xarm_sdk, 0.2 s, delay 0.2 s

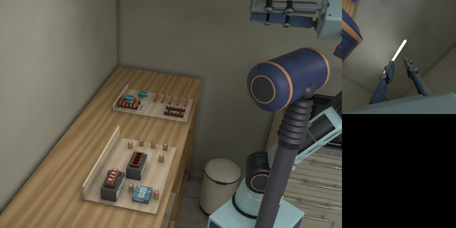R 30 215 881, 89 45 -7, -29 68 68, 33. Camera -361 907 1091, 57 -63 -53, -71 -70 7
arm.set_servo_cartesian([29.7, 215.2, 880.7, 96.2, 47.1, 121.7])
arm.set_gripper_position(200)

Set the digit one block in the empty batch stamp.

arm.set_servo_cartesian([123.5, 164.3, 821.2, 120.3, 31.4, 139.5])
